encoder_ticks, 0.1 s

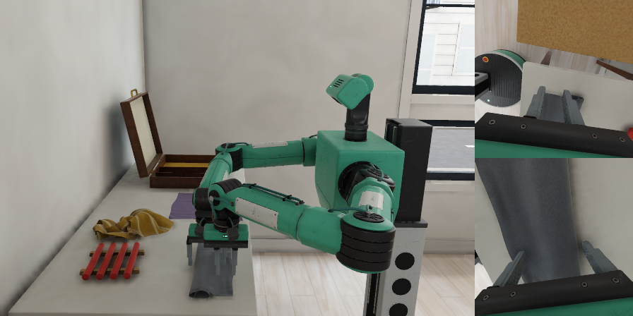R joints 87 -1 -95 81 -93 84 -7, 536 148 26, 0 1 -100, 100 0 0, 95. L joints 106 73 -103 120 95 -90 -43, 474 372 124, 0 0 -100, 100 0 0, 30. Torso joints 579. Base. Camera 465 1367 686, -2 -97 -25, -100 1 2
3033,2031,966,2975,994,3000,1971,95,3260,2877,875,3417,3131,1028,1560,30,579,0,0,2048

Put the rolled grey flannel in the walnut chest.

3028,2031,961,2974,988,2995,1971,96,3259,2877,875,3417,3131,1028,1560,30,579,0,0,2048
